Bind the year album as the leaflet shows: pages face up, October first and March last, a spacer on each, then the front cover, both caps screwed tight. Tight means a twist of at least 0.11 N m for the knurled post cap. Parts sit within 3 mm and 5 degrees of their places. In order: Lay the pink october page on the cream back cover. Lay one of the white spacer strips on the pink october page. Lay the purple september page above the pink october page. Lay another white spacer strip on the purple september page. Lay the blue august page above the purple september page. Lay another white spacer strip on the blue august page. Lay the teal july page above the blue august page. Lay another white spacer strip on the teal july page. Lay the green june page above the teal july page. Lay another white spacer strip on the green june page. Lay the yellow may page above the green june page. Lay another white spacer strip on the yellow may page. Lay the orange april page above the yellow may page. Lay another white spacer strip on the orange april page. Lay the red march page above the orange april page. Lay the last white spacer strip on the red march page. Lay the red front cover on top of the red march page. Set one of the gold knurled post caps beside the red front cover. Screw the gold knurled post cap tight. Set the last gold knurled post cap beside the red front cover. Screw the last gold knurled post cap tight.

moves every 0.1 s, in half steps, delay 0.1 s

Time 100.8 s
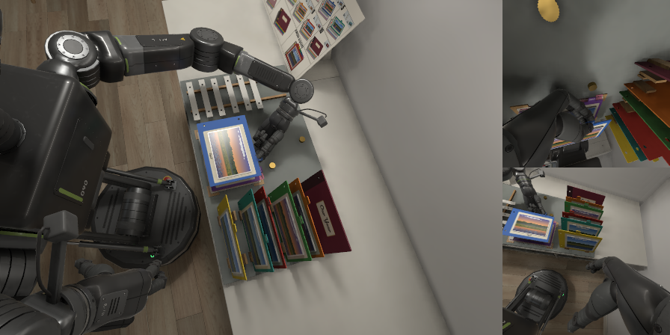C571 R454623245459588526589544491096t515488623i523606624m506606625r490540566l478539560e428603167 L522680320443496418511401497000t514461624i524450625m505448625r490457556l478458551e479653390

L498504502
L498506500m501511494
L498508500
L498510500
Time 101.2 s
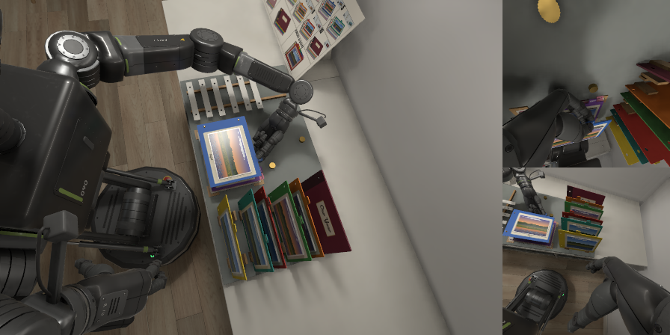C571 R454623245459588526589544491096t515488623i523606624m506606625r490540566l478539560e428603167 L522682320443496418511401497000t515461624i524450625m508448625r490457556l478458551e479653390

L500508500m497508496
L498506500
L498504500
Lm499510495
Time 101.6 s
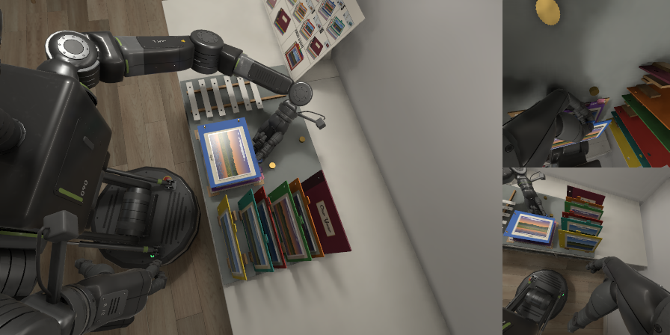C571 R454623245459588526589544491096t515488623i523606624m506606625r490540566l478539560e428603167 L522683320443496418511401497000t514460624i524450625m506447625r490457556l478458551e479654390

hold
hold
L498496500498500500500
L498496500496500500500
